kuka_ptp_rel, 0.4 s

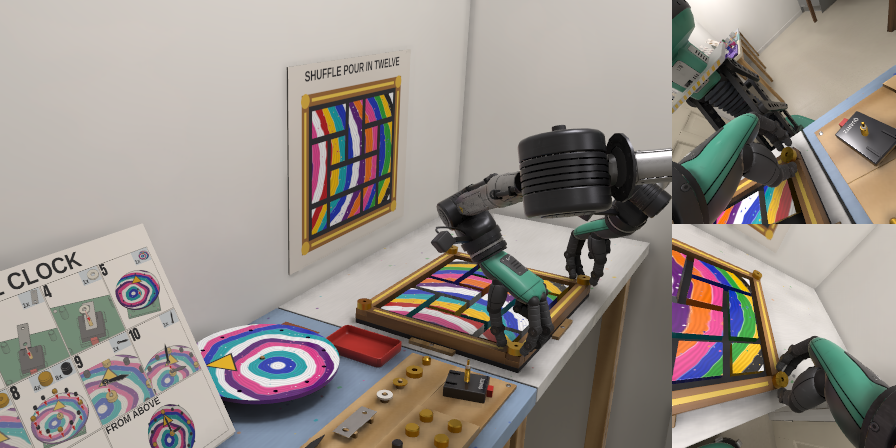R joints 65 49 -96 130 24 -103 121, 370 -158 43, 3 -2 -100, 79 -61 4, 21, tips 6 30 123, 24 67 125, 6 65 125, -10 43 56, -22 42 51. L joints 89 37 -110 87 115 -94 -135, 380 181 47, -3 2 -100, 100 -3 -3, 25, tips 16 -28 125, 24 -67 126, 6 -68 126, -11 -43 56, -22 -42 51. Torso joints 301. Base. Camera 48 1185 574, 52 -79 -32, -83 -56 1

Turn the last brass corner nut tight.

R: PTP_REL {A1 6.77, A2 18.05, A3 -8.01, A4 4.92, A5 -4.90, A6 40.07, A7 -38.48}
R: GRIP(34.4)
R: SET_thumb({thumb_x 7.3, thumb_y -4.3, thumb_z 1.3})
R: SET_index({index_x 0.0, index_y 2.0, index_z 0.0})
R: SET_middle({middle_x 0.0, middle_y 3.1, middle_z 0.5})
R: SET_ring({ring_x 0.2, ring_y -1.6, ring_z 6.8})
R: SET_little({little_x 0.7, little_y -2.5, little_z 4.5})
L: PTP_REL {A1 -1.85, A2 15.32, A3 1.81, A4 8.36, A5 7.57, A6 22.48, A7 30.16}
L: GRIP(34.6)
L: SET_thumb({thumb_x -0.3, thumb_y 2.5, thumb_z 0.0})
L: SET_index({index_x 0.0, index_y -1.7, index_z 0.0})
L: SET_middle({middle_x 0.5, middle_y -1.6, middle_z 0.0})
L: SET_ring({ring_x 0.3, ring_y 1.9, ring_z 5.1})
L: SET_little({little_x 0.8, little_y 1.6, little_z 3.2})
SET_torso({t1 1.1})
